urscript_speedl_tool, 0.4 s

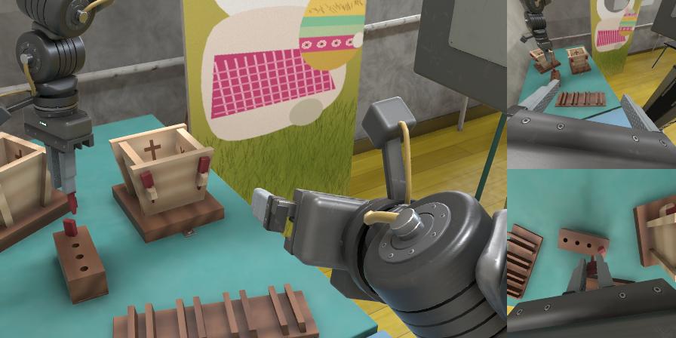R -307 451 778, -6 100 -7, -80 0 61, 18. L 63 277 424, -21 38 90, 96 25 12, 110. Base. Camera 617, 0 48 88, 100 0 0

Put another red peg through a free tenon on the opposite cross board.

speedl(in_tool([-0.068, 0.053, -0.033, -0.08, -0.09, 0.68]), a=5) # right
rq_move(255) # right
speedl(in_tool([0.000, 0.000, 0.000, 0.00, 0.00, 0.00]), a=5) # left
rq_move(0) # left
set_base([0.000, 0.000, 0.000])
